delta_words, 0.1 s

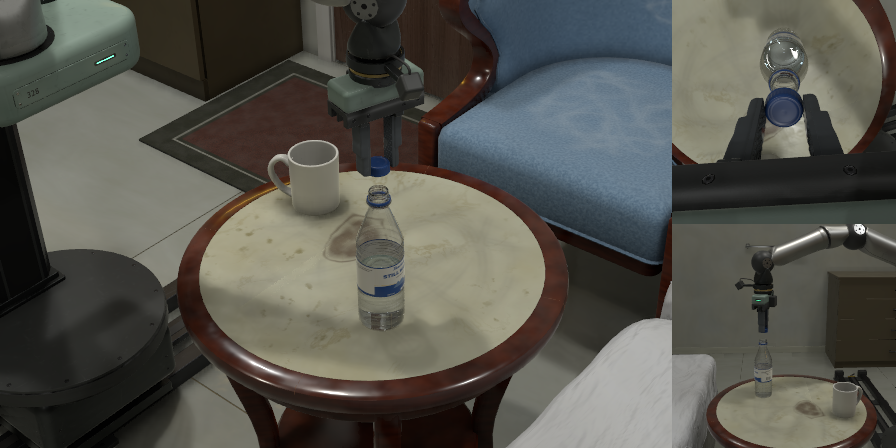R 21 738 1189, 0 100 0, -86 0 -51, 30. Camera 1545, -2 57 82, 100 4 0

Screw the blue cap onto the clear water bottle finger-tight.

R down 14 tipaway 0 close 10
